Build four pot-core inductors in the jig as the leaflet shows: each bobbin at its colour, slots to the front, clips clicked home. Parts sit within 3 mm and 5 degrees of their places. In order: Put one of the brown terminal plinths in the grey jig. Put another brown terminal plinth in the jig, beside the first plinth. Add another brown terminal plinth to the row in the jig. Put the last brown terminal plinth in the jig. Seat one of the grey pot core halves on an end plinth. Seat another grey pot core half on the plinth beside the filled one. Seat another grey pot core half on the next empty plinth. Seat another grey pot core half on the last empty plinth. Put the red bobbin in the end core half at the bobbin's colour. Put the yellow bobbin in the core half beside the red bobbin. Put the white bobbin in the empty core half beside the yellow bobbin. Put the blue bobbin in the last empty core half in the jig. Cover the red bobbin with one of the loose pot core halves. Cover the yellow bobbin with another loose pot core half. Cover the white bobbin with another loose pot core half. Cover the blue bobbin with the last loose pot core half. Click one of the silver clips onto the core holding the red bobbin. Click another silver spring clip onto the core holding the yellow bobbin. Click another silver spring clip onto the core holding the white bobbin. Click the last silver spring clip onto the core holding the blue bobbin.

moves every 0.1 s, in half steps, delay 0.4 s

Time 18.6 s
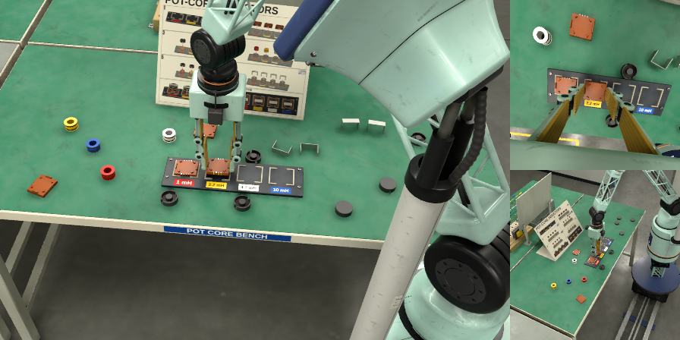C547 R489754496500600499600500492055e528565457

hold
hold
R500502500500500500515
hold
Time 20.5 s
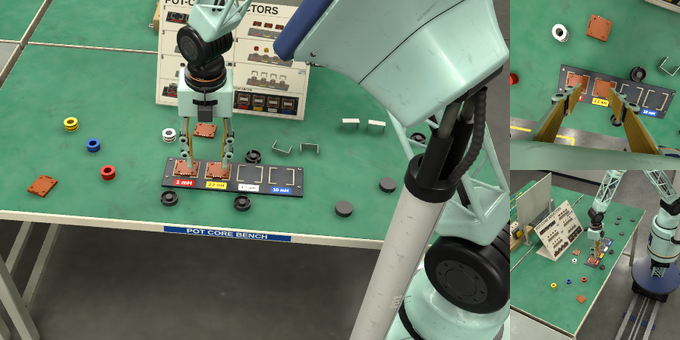C547 R483750495500600500600500501070e527564454

R398496485499466504500
R396498487500466504500
R396500485500468504500
R397500487500468504500
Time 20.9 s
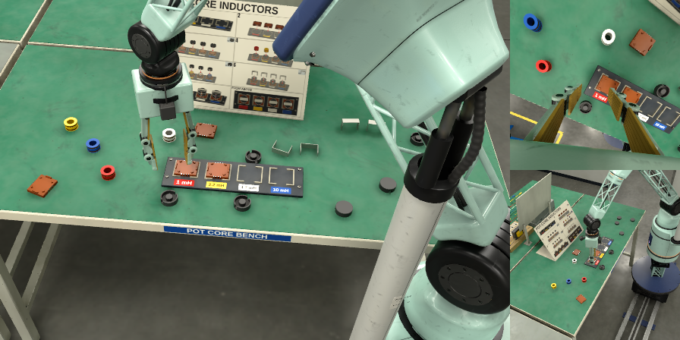C547 R458747492502600500596498529070e516568449

R396502487500466504500
R396502487500466504500
R396504487500468504500
R397506487500468504500
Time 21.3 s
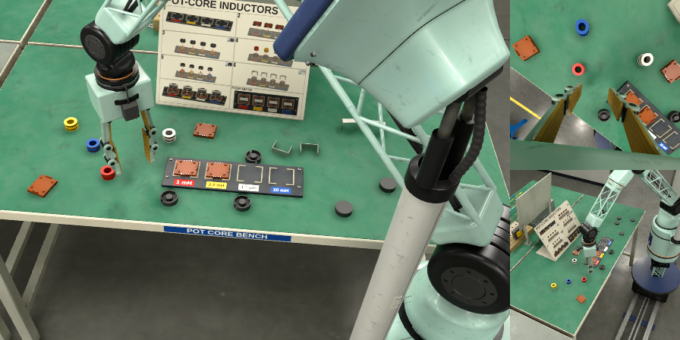C547 R436746489502600500585498552070e505575446

R397508487500468504500
R399510488500468504500
R404512488500468504500
R416514490500472504500
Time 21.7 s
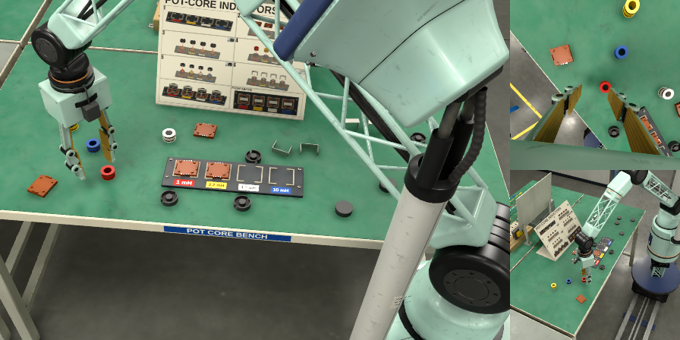C547 R413746486502600500570499572070e493585443

R430518492500478504500
R453522494500484504500
R474524496500490504500
R489518500
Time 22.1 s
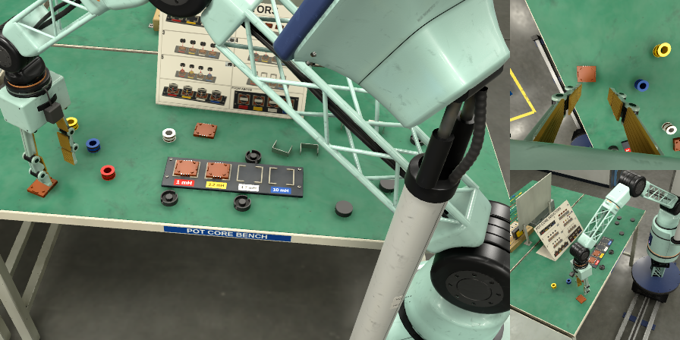C547 R392748483502600500550499586070e481597441

R497510501
hold
R500502500
hold
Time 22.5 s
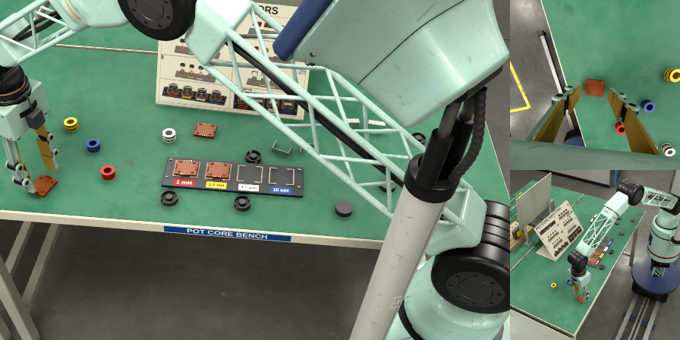C547 R383752482502600500541499591070e474606441

R500502500
hold
hold
R500514500
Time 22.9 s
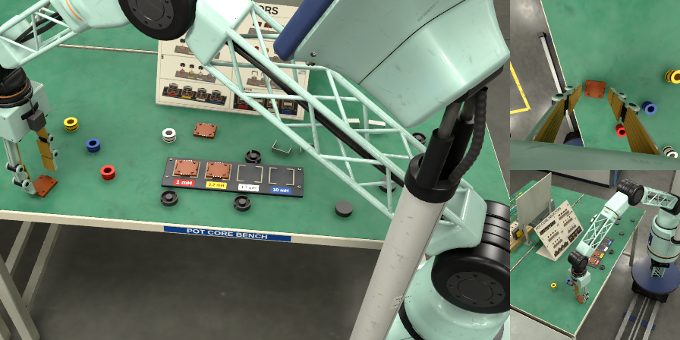C547 R383753482501600500541500591070e474606441

R500526500
R500528500
R500514500
R500504500
hold
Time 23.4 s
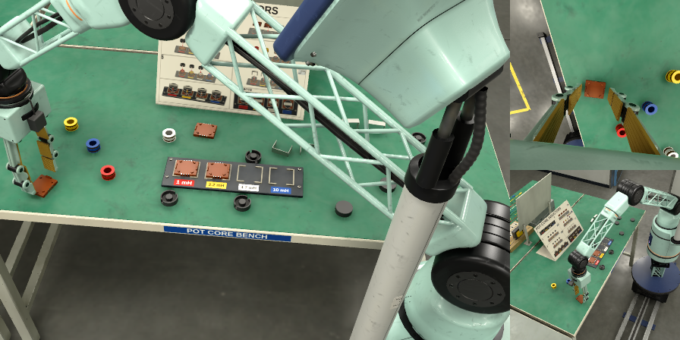C547 R383754482500600500541500591070e474607441

R500500500500500500471
hold
hold
hold
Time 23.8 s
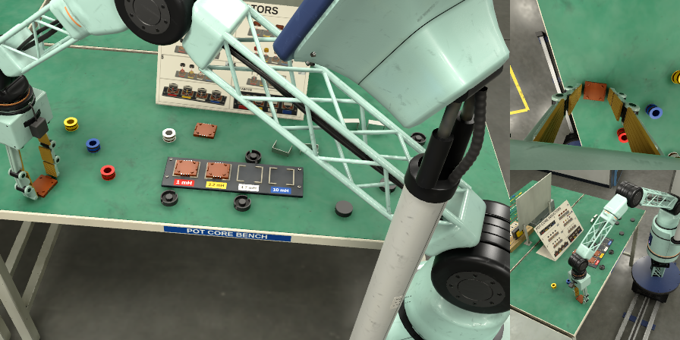C547 R383758482501600500541500591070e473609441

hold
hold
hold
hold
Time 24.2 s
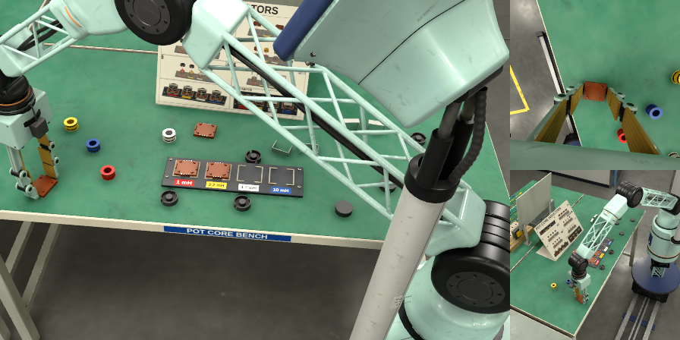C547 R383758482501600500541500591057e473609441

R506484500500504500500
R519468501500508500500
R550458505500516500500
R581462508500524500500
R599468511498528499500
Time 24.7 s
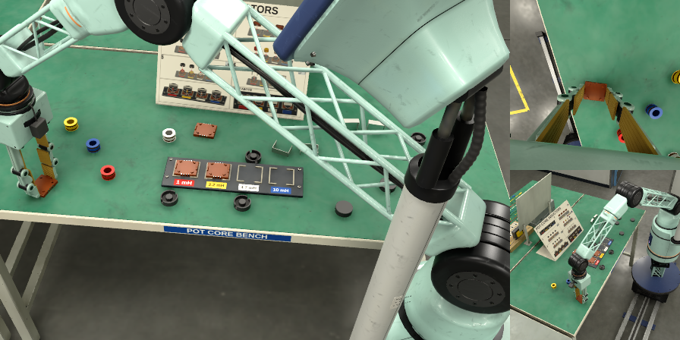C547 R383758482501600500541500591055e473609441

R603472511499528497500
R606482510498528495500
R608484511498528495500
R607488512498530495500
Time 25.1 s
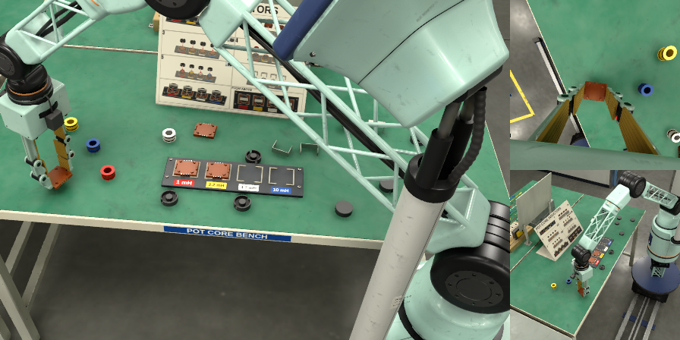C547 R396750483499600501554500584055e480598441

R608490511498530495500
R608492511498528495500
R608494511498528495500
R607496512498528495500
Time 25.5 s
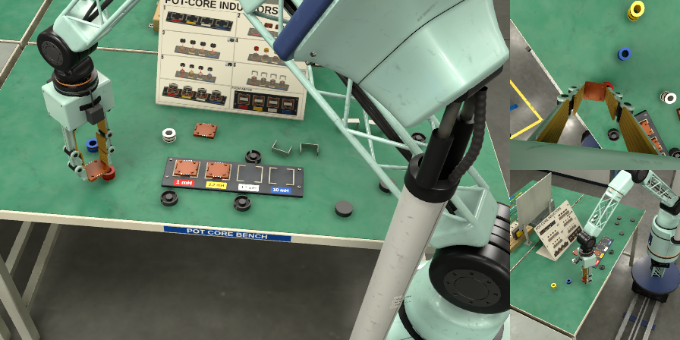C547 R416747485498600501568501573055e494583442

R609496513500530496500
R607496512500530496500
R608498511500528496500
R607502512498528495500
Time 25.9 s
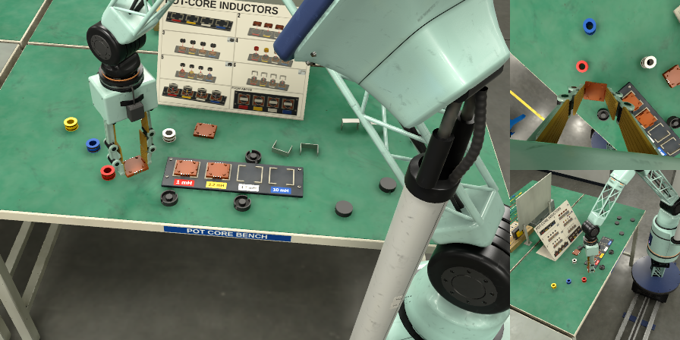C547 R442745487498600500584501554055e507572444

R608502511498530495500
R608504511500530496500
R608504511500528496500
R607506512500528496500
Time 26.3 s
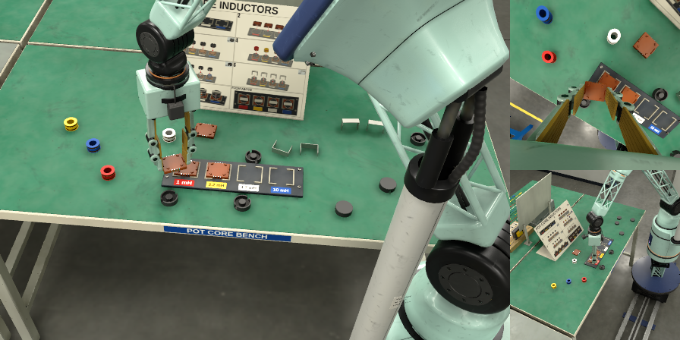C547 R465744490498600500594502534055e520565447

R601508512500528496500
R591512510500524496500
R576514509500520496500
R553520506500516494500
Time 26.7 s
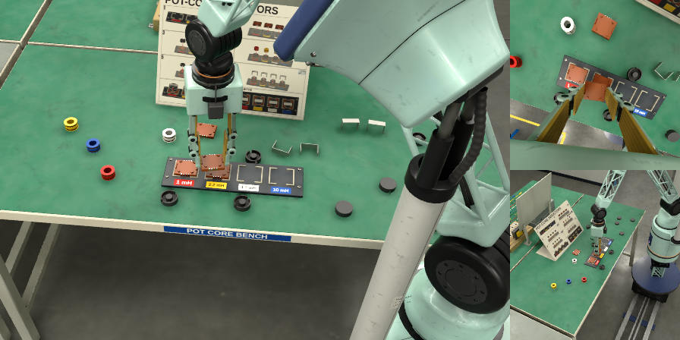C547 R489745492498600500599502513055e532559450

R531522504500510496500
R511520504
R501510503
R498504499
